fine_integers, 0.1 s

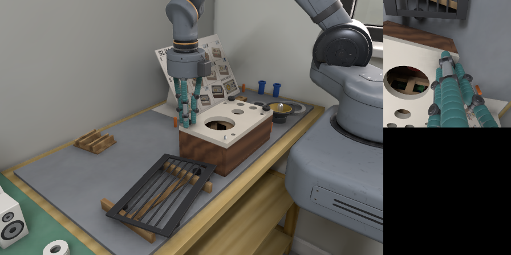R 515 -27 136, -1 0 -100, 52 86 -1, 23. Base. Camera 20 584 524, 55 -70 -47, -79 -62 0
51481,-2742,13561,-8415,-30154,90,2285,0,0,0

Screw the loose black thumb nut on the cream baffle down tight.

51502,-2722,13571,-15733,-27134,125,1902,-2,0,-1
